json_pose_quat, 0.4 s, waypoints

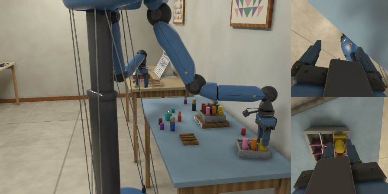R 365 -622 80, 0 0 -100, -60 -80 0, 37. L 423 375 162, 0 0 -100, 0 -100 0, 94. Base. Camera -768 -1193 625, 59 76 -27, 79 -62 -1
{"right": {"position": [0.365, -0.622, 0.080], "rotation": [0.000, -0.948, 0.318, -0.001], "gripper": 0.037}, "left": {"position": [0.423, 0.375, 0.162], "rotation": [0.000, 1.000, 0.000, 0.000], "gripper": 0.094}, "base": [0.000, 0.000, 0.000]}

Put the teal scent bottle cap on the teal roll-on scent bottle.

{"right": {"position": [0.365, -0.613, 0.115], "rotation": [0.000, -0.953, 0.301, -0.001], "gripper": 0.042}}
